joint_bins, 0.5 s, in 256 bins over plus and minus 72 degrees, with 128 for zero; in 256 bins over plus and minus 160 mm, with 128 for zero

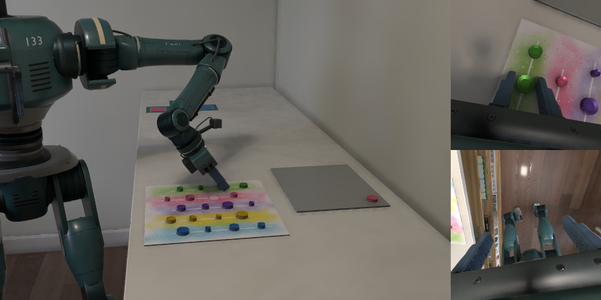R joints 113 28 -85 112 -65 96 -94, 347 -61 281, 0 0 -100, 0 -100 0, 110. L joints 76 88 -111 133 -143 90 135, 285 457 19, 12 57 -81, 98 -20 0, 34. Torso joints 419. Base. Camera 1334 -53 510, -85 42 -33, 45 90 0

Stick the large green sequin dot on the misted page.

128 128 128 128 128 128 128 255 130 130 131 130 131 131 125 0 128 128 128 128
